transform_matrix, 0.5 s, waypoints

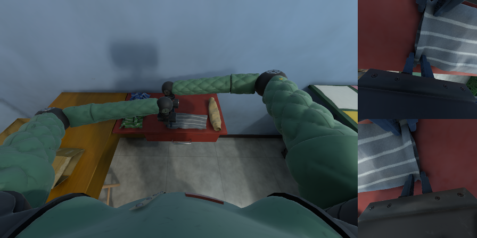R 704 56 774, -9 -2 -100, 12 99 -3, 18. L 602 68 774, 8 -5 -100, -12 -99 4, 18. Base. Head 0 52. Camera 138 3 1434, 61 0 -79, 0 -100 0
right matrix: -0.990 0.116 -0.085 0.704 0.118 0.993 -0.023 0.056 0.082 -0.033 -0.996 0.774; gripper: 0.018
left matrix: 0.990 -0.118 0.079 0.602 -0.114 -0.992 -0.046 0.068 0.084 0.037 -0.996 0.774; gripper: 0.018
base: 0.000 0.000 0.000
head: -0.001 0.900

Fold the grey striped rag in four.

right matrix: -0.991 0.114 -0.067 0.701 0.101 0.982 0.162 0.048 0.085 0.154 -0.984 0.772; gripper: 0.015
left matrix: 0.988 -0.117 0.105 0.601 -0.131 -0.980 0.146 0.060 0.086 -0.158 -0.984 0.773; gripper: 0.015
head: 0.001 0.899
